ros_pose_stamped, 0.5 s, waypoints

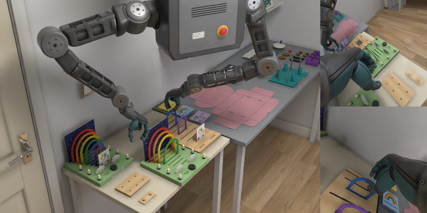R 298 -9 142, 12 7 -99, 86 49 14, 24, tips 15 27 125, 24 66 125, 7 66 126, -10 40 66. L -3 285 222, -13 21 -97, -20 95 24, 40, tips 15 -19 124, 24 -74 125, 6 -74 125, -10 -40 66. Base. Camera -1431 738 1244, 80 -32 -50, -38 -92 -3
right_pose: {position: {x: 0.2979, y: -0.0090, z: 0.1418}, orientation: {x: 0.502, y: 0.862, z: 0.061, w: 0.036}}
right_gripper: {position: 0.0239}
right_thumb: {thumb_x: 0.0153, thumb_y: 0.0270, thumb_z: 0.1248}
right_index: {index_x: 0.0241, index_y: 0.0661, index_z: 0.1253}
right_middle: {middle_x: 0.0065, middle_y: 0.0658, middle_z: 0.1257}
right_ring: {ring_x: -0.0098, ring_y: 0.0403, ring_z: 0.0657}
left_pose: {position: {x: -0.0033, y: 0.2851, z: 0.2220}, orientation: {x: 0.110, y: -0.986, z: -0.114, w: 0.053}}
left_gripper: {position: 0.0398}
left_thumb: {thumb_x: 0.0154, thumb_y: -0.0192, thumb_z: 0.1241}
left_index: {index_x: 0.0238, index_y: -0.0738, index_z: 0.1249}
left_middle: {middle_x: 0.0059, middle_y: -0.0743, middle_z: 0.1251}
left_ring: {ring_x: -0.0101, ring_y: -0.0403, ring_z: 0.0661}
base: {forward: 0.0000, left: 0.0000, turn_left: 0.000}

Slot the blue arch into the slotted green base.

right_pose: {position: {x: 0.3024, y: -0.0057, z: 0.1248}, orientation: {x: 0.509, y: 0.857, z: 0.064, w: 0.034}}
right_gripper: {position: 0.0023}
right_thumb: {thumb_x: 0.0154, thumb_y: 0.0390, thumb_z: 0.1248}
right_index: {index_x: 0.0241, index_y: 0.0560, index_z: 0.1254}
right_middle: {middle_x: 0.0065, middle_y: 0.0536, middle_z: 0.1258}
right_ring: {ring_x: -0.0098, ring_y: 0.0403, ring_z: 0.0658}
left_pose: {position: {x: -0.0034, y: 0.2853, z: 0.2217}, orientation: {x: 0.110, y: -0.986, z: -0.114, w: 0.053}}
left_thumb: {thumb_x: 0.0153, thumb_y: -0.0188, thumb_z: 0.1240}
left_index: {index_x: 0.0243, index_y: -0.0743, index_z: 0.1249}
left_middle: {middle_x: 0.0059, middle_y: -0.0749, middle_z: 0.1252}
left_ring: {ring_x: -0.0101, ring_y: -0.0403, ring_z: 0.0662}
